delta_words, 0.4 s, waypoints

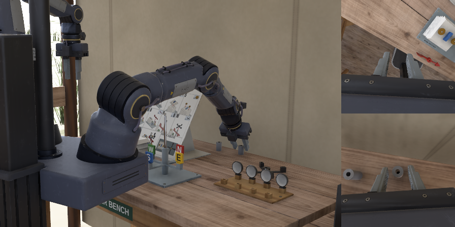R 277 500 1915, 31 81 49, 84 0 -54, 40. L -358 218 1846, 0 100 0, 94 0 -35, 34. Base. Camera 533, 0 19 98, 100 0 0

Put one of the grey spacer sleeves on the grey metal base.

R right 2 down 5 away 4 tipaway 0 close 40 L right 0 B500500500
